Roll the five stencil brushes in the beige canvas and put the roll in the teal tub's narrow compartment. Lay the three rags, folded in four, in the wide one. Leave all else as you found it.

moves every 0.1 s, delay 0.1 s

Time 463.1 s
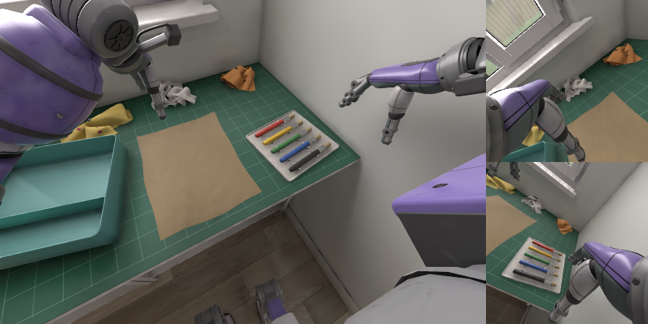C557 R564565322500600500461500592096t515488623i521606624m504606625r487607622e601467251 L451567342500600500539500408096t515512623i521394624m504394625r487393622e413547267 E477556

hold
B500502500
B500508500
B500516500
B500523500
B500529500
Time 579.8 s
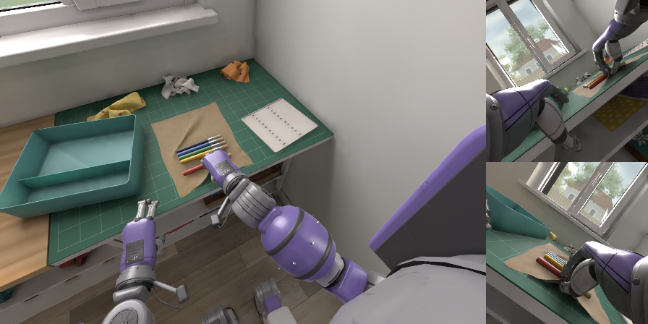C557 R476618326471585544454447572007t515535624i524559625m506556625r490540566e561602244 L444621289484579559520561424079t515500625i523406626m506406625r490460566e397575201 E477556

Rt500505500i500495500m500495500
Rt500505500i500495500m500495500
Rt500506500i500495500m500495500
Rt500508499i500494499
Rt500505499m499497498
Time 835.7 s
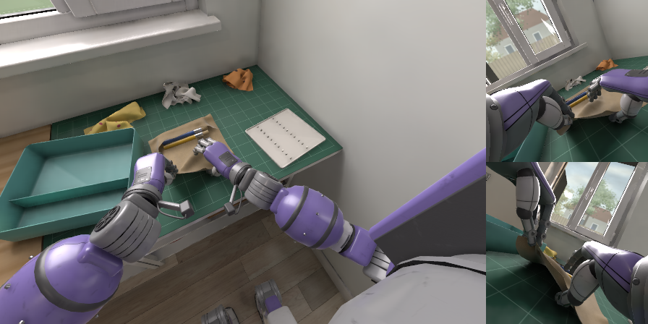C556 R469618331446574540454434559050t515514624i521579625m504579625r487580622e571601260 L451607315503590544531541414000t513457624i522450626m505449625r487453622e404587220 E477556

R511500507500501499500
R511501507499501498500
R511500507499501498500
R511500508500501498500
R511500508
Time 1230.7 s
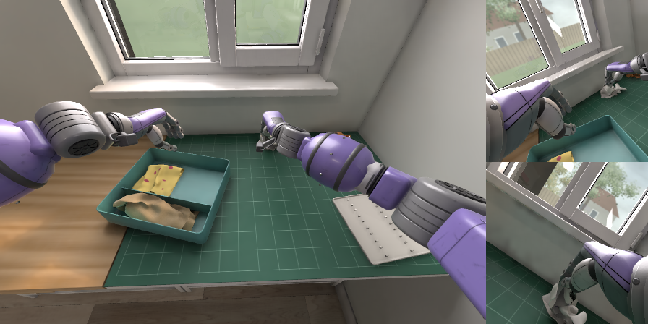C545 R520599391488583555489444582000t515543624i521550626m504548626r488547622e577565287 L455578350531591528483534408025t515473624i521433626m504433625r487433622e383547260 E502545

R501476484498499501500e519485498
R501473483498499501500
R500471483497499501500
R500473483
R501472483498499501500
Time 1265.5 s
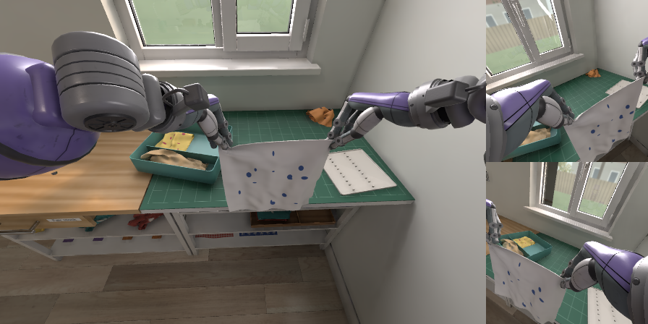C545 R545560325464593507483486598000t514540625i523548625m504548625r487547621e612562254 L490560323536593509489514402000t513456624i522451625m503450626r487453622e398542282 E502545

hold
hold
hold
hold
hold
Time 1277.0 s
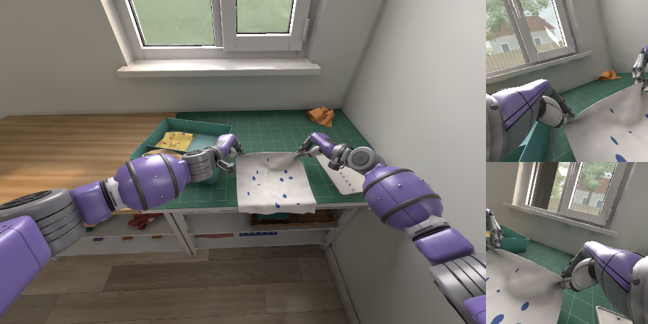C545 R551613375456582536485453587000t514540625i523548625m504547625r487547621e588583264 L496613373542582539490547412000t513454624i522450626m502449626r487453622e418571284 E502545

R500500509 L500500504
R499500509 L499500504
R500500509 L499500504
R500500508 L500499504
R500500507 L501500503
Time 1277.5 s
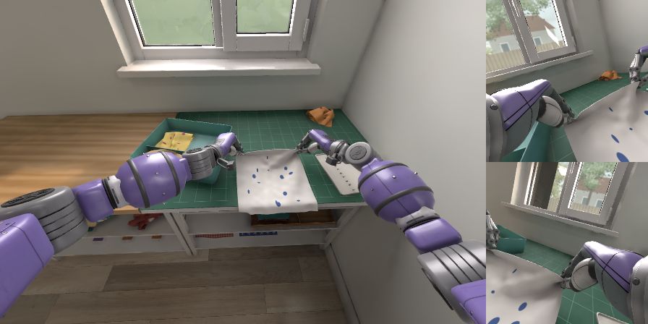C545 R551613380456582536485453587000t514540625i523548625m504547625r487547621e585582268 L495613375542582539490547412000t513454624i522450626m502449626r487453622e419570285 E502545

R500500505 L500500502
R500500503
hold
hold
hold
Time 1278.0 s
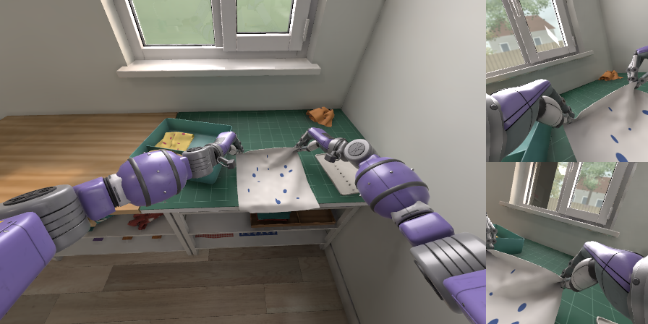C545 R551613382456582536485453587000t514540625i523548625m504547625r487547621e583581271 L496613376542582539490547412000t513454624i522450626m502449626r487453622e419570286 E502545

hold
R500498496 L500498497
R501495492501500500500 L501495493501500500500
R501492486 L501491488
R501489483502500500500 L500489485502500500500e488498495
R500488481 L500487483
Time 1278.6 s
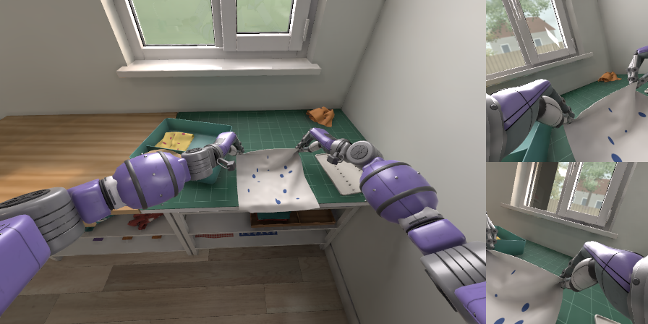C545 R551610378456582537485452587000t514540625i523548625m504547625r487547621e586582267 L496610373542582540490548413000t513454624i522450626m502449626r487453622e417570284 E502545

R500488480502500501500 L501488483502500499500
R500490479502500501500 L501490483502500499500
R501493479502500501500 L500494482502500500500
R501496478502500501500 L501497480503500500500
R502499477503499501500 L502498480504500500500
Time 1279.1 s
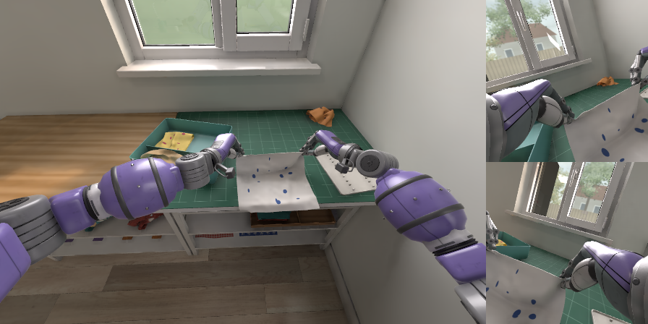C545 R551605367455580541486449585000t514540625i523548625m504547625r487547621e594583257 L496605364542580543491551415000t513454624i522450626m502449626r487453622e412571281 E502545

R501501477504499501500 L501500479504500500500
R502501477504500500500e512499477 L501501479503500499500e493507488
R501501477504500500500 L502502479503501499500e494507489
R501501478503500501500 L502502480504500500500e495508488
R501504478503500501500 L502505480504500500500
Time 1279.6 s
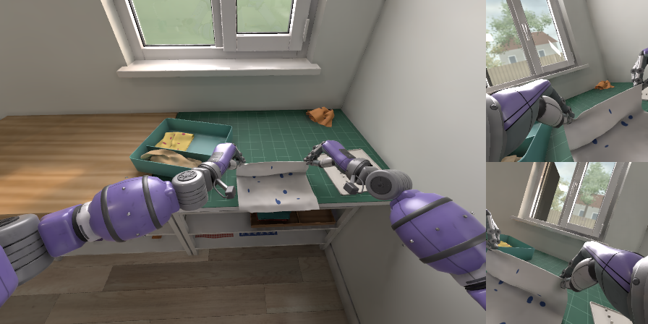C545 R552606356455577546486443581000t514540625i523548625m504547625r487547621e600584245 L497606353543577548491556418000t513454624i522450626m502449626r487453622e408575274 E502545

R502505480504500501500 L501505482504500499500
R502509480504500501500 L501509482504500499500
R501510481504500501500 L502510482504500500500
R500511482504499501500 L502511482504500500500
R501511483504499500500 L501511483504500499500
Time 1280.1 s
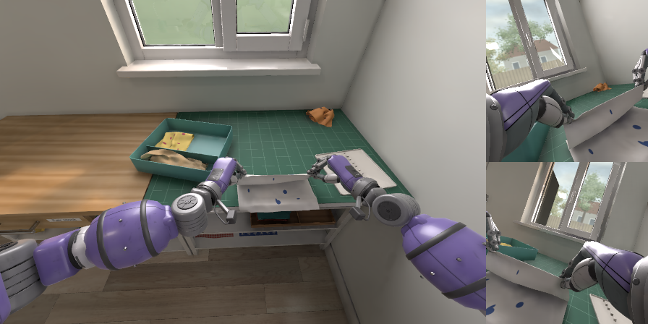C545 R553609345453572551487437577000t514540625i523548625m504547625r487547621e605583235 L498609344543573553491562422000t513454624i522450626m502449626r487453622e407581267 E502545

R503511484504500500500 L501512484504500499500e499510486
R501511483503500501500 L502511484504501499500
R502511484503500501500 L501512485503500500500
R500512485 L501511487503500500500
R501511489502500501500 L501511489503500500500
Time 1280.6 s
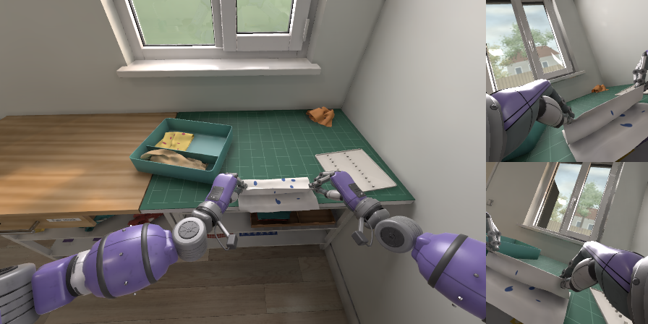C545 R554615337453569555488433573000t514540625i523548625m504547625r487547621e613572234 L498615335544569558492567426000t513454624i522450626m502449626r487453622e407586259 E502545

R501511490502500501500 L500511490502500499500
R501511490502499500500 L500512490502500499500
R501511490502499500500 L500511490502500500500
R501509492502500500500 L501509492502500500500
R500507494 L500506494
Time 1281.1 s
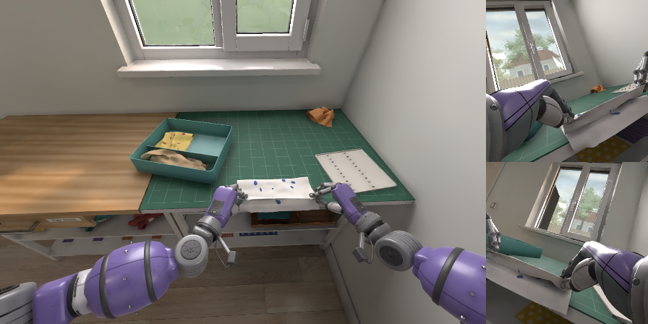C545 R554620332452566558488430570000t514540625i523548625m504547625r487547621e614571232 L498620330544566561492570429000t513454624i522450626m502449626r487453622e408590254 E502545

L500503497501500500500
hold
R500500500
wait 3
R500501500 L500502500
R500503501 L500504500
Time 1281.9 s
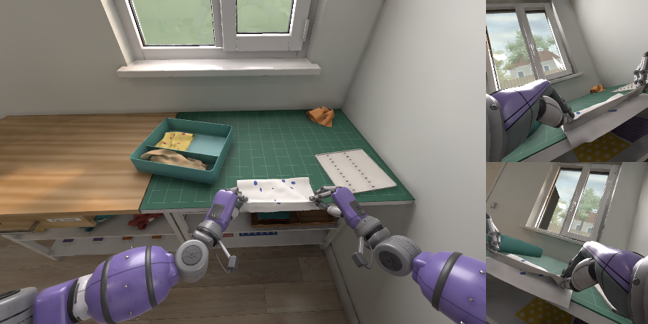C545 R554621331452566558488430570000t514540625i523548625m504547625r487547621e614572231 L499621329544566561492571430000t513454624i522450626m502449626r487453622e408591252 E502545

R500504501 L500504501
R500504501 L500504501
R500503500
hold
hold
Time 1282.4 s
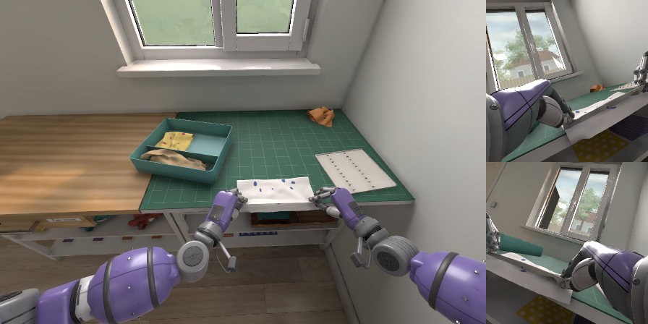C545 R554623331452566558488430570000t514540625i523548625m504547625r487547621e613572232 L499623329544566561492571430000t513454624i522450626m502449626r487453622e409592252 E502545

hold
R500500499t503519493i497491496m500495498r500501500 Lt506470484i496521490m502511494
Rt502508496i498500499m500504499r499508501 L500499499t504485493i498509496m502501497r499492501e498498503
R501499498t502491499i499514501m500517500r499521502 L500499497t503510500i499489500m501486500r499483501
R501498497t502482500i501522501m500522502r499522500 L499499497t502525501i500479500m500479501r499478500
R501498496t502480500i499523499m500516500r501514499 L499499497t503527501i499479499m501483499r500483500
R500499497t500487500i499515499m500511499r501508499 L499498497t501519500i499485499r501490499
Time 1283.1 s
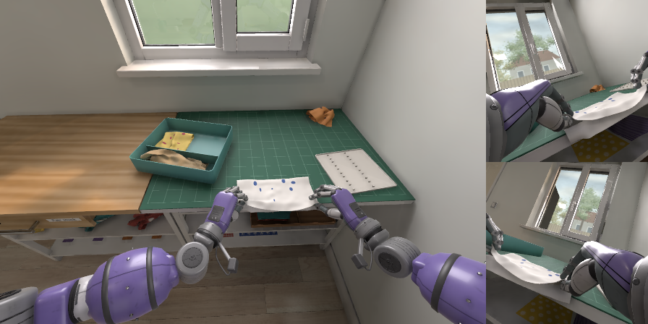C545 R554623330452566558488430570012t515533624i522558626m504562626r486565623e614572231 L499623328544565561492571430009t514462624i522441626m503437626r486437623e408591252 E502545

R500499497t500496500i499506500m500505499 L500498496t500506500i499495500m501497499
R501498497 L500499496
R501498496 L500499496t500498500i500501500
R500498496 L500499497m500501500
R500499496 L500498497t500499500
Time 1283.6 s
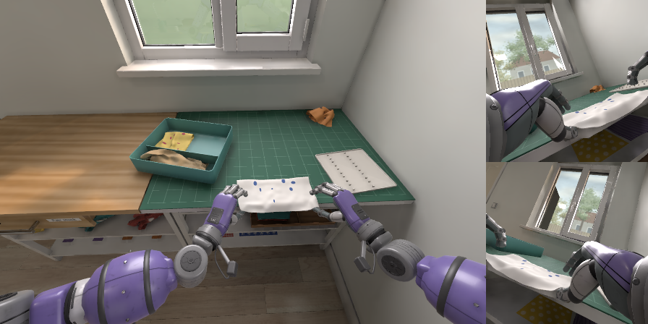C545 R555622328452566558488430570036t515521625i521573626m504572625r487572622e614571230 L498622327544566561492571430037t515480625i521427625m504427625r487427622e407591251 E502545

R501499497 L499498497
R501499497 L499499497
L500500498
hold
hold
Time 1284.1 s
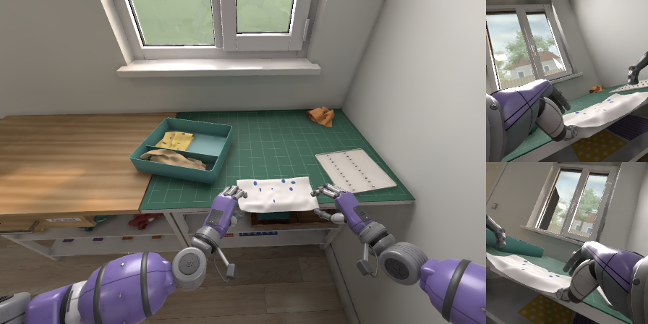C545 R555621327452566558488430570036t515521625i521573626m504572625r487572622e615570229 L498621325544565561492571430036t515479624i521428625m504428625r487427622e407591251 E502545

hold
R500500499 L500499499
R500498497 L499497497
R500496494 L498496494
R500493491 L498493491
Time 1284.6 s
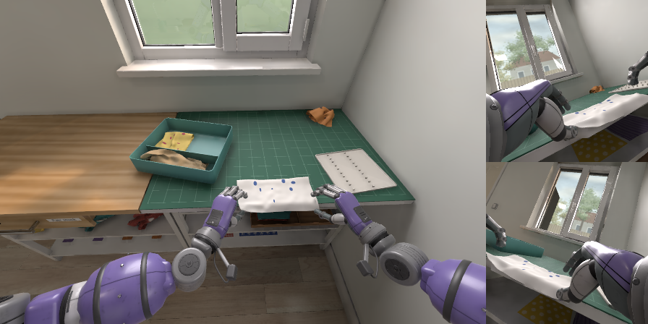C545 R555621326452566558488430570036t515521625i521573626m504572625r487572622e615569228 L498621325544565561492571430036t515479624i521428625m504428625r487427622e407591250 E502545

R500491488 L498492488
R500490487 L497490486
R500490487 L497490486
R500492489 L498492490
R500494492 L499495493
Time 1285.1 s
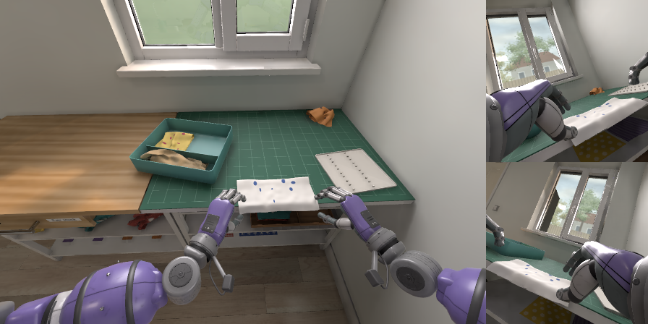C545 R555617320452566558488430570036t515521625i521573626m504572625r487572622e618564225 L497616318544565561492571430036t515479624i521428625m504428625r487427622e403589247 E502545

L499497496
R500499499
hold
hold
B500501499
B500504498
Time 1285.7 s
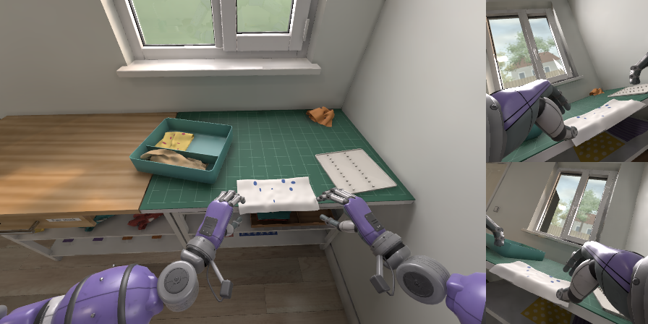C545 R555615318452566558488430570036t515521625i521573626m504572625r487572622e619562224 L496615316544565561492571430036t515479624i521428625m504428625r487427622e402589246 E502545

B500509496
B500515493
B500520490
B499524488
B499528486
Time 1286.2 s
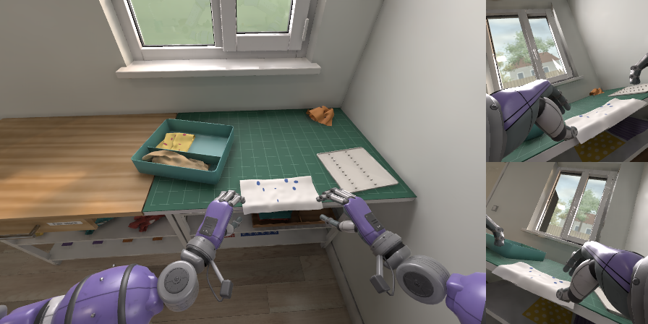C545 R557613322453566559489430570036t515521625i521573626m504572625r487572622e621560228 L499613321545565561492571430036t515479624i521428625m504428625r487427622e405587252 E502545

B499532485
B500534483
B500536482
B500538481
B499539481
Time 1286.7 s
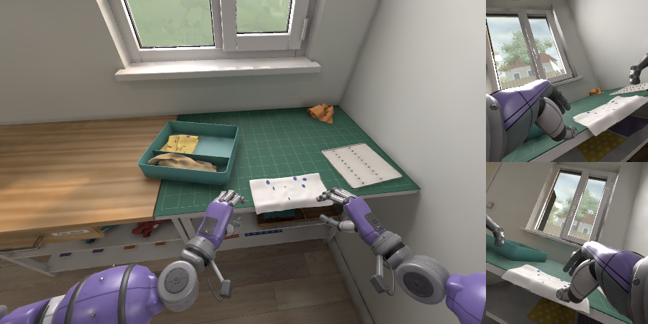C545 R552614319452566558488430570036t515521625i521573626m504572625r487572622e618561226 L494614318545566561492571430036t515479624i521428625m504428625r487427622e401588248 E502545

B499538482
B499538482
B500536482
B500534483
B500532484
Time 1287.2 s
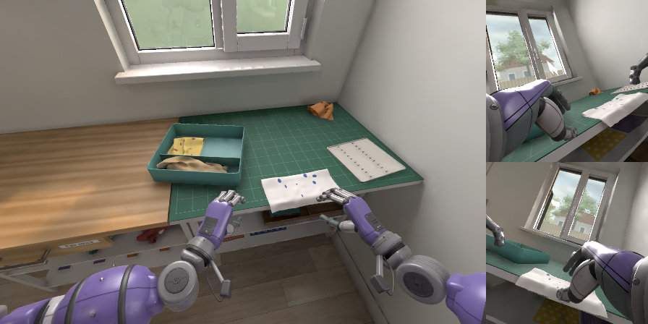C544 R553613316453566559489430570036t515521625i521573626m504572625r487572622e617560221 L494613316546565560491571430036t515479624i521428625m504428625r487427622e400587247 E502545

B499529486
B499525487
B500521489
B500516492
B500511495
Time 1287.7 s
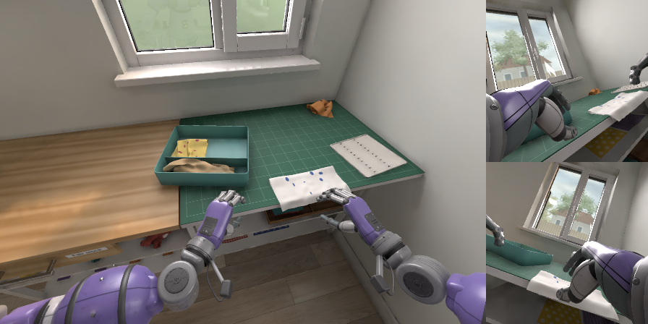C545 R555614321452566558487430570036t515521625i521573626m504572625r487572622e621561228 L496614319544565562493571430036t515479624i521428625m504428625r487427622e404588248 E502545

B500506497
hold
hold
hold
hold
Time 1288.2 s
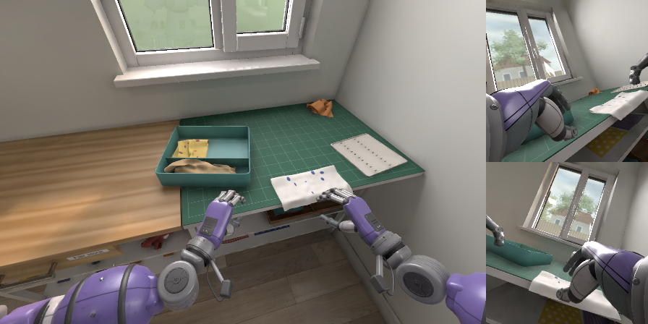C544 R558614320452566558488430570036t515521625i521573626m504572625r487572622e621561225 L499614318545565561492571430036t515479624i521428625m504428625r487427622e404588249 E502545

hold
L496495499498501501500t500505500i500495500m500495500r500495500
L492489499496501501500
L485481500494502502500
L480476500492503503500
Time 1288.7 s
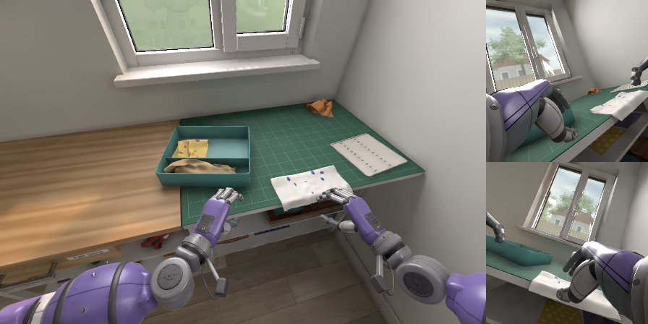C544 R558614320452566558488430570036t515521625i521573626m504572625r487572622e621561225 L497611318545568558491568427044t515483624i521423625m504424625r487423622e402586249 E502545

L475475501490503504500
L473479502490503504500
L471482504490503503500
L469485506490503503500
L467486507490503504500
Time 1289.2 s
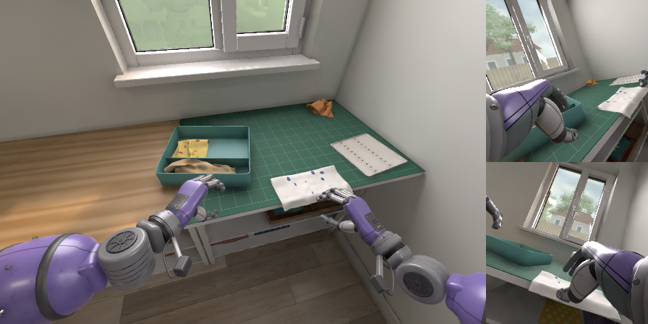C544 R558614320452566558488430570036t515521625i521573626m504572625r487572622e621561225 L483601318543580543482554418045t515483624i521423625m504423625r487422622e389569252 E502545

L469486507490503504500
L475489506492503502500
L483493504494502501500
L491497502
hold
